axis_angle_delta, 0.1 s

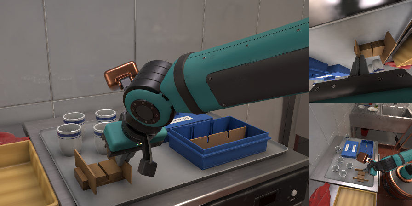R 586 442 900, 58 20 -79, -33 94 0, 2. Camera -2 487 1211, 94 -18 -30, -18 -98 2

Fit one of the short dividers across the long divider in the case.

position: -0.1 0.0 0.5; rotation: 0.71 -0.70 0.01 0.1; gripper: 0.0
